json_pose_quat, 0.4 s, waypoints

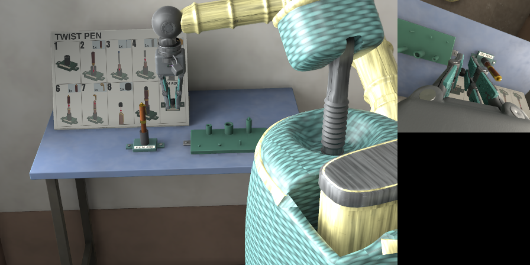R 720 76 160, -1 0 -100, 38 92 0, 14. Camera -835 634 1049, 79 -32 -52, -39 -92 -3
{"arm": {"position": [0.720, 0.076, 0.160], "rotation": [0.004, -0.194, -0.981, 0.001], "gripper": 0.014}}

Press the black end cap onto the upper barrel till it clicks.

{"arm": {"position": [0.744, 0.148, 0.185], "rotation": [0.001, -0.194, -0.981, -0.001], "gripper": 0.000}}
